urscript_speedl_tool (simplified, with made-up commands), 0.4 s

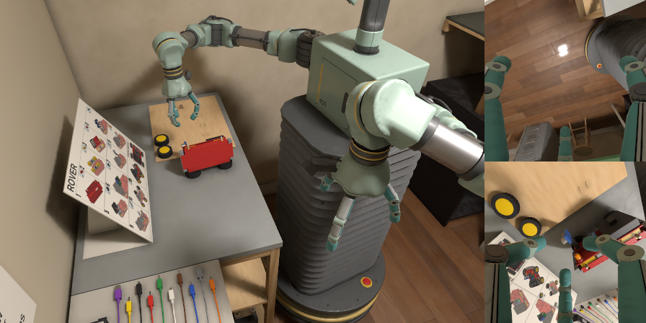R -219 658 960, 5 99 -9, 66 -10 -75, 55, tips 0 -37 146, 30 17 145, -30 18 146. L 193 512 416, 0 100 0, -41 0 91, 142, tips 0 82 147, 71 -41 147, -71 -41 147. Base. Camera 825, -2 67 74, 100 2 0

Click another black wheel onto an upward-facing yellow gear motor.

right: speedl(in_tool([-0.092, -0.113, 0.106, 0.13, 0.06, -0.55]), a=5)
right: rq_move(134)
right: set_thumb([0.000, 0.000, 0.000])
right: set_index([0.000, 0.000, 0.000])
right: set_middle([0.000, 0.000, 0.000])
left: speedl(in_tool([0.000, 0.000, 0.000, 0.00, 0.00, 0.00]), a=5)
left: rq_move(0)
left: set_thumb([0.000, 0.000, 0.000])
left: set_index([0.000, 0.000, 0.000])
left: set_middle([0.000, 0.000, 0.000])
set_base([0.000, 0.000, 0.000])
